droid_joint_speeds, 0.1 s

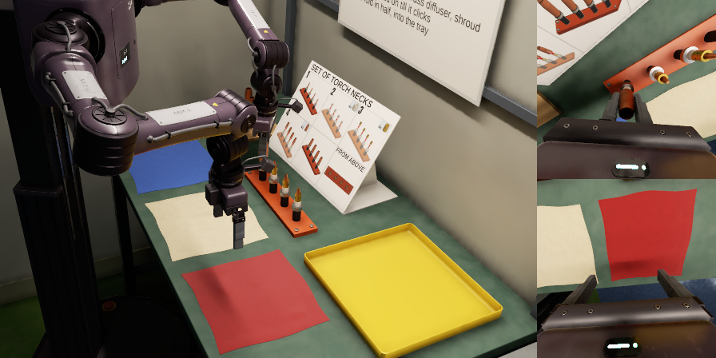R joints 78 60 -92 115 -80 -11 115, 400 -244 161, 0 0 -100, 49 -87 0, 110. L joints 84 42 -109 101 -68 -9 142, 441 184 108, 0 0 -100, -10 -100 0, 26. Torso joints 850. Base. Camera 550 -1287 970, -5 84 -54, 100 8 3

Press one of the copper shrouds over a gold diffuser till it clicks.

[0.00, 0.00, 0.00, 0.00, 0.00, 0.00, 0.00, 0.00, -0.05, -0.02, -0.02, -0.05, 0.05, -0.03, -0.03, 0.79, 0.000, 0.000, 0.000, 0.00]
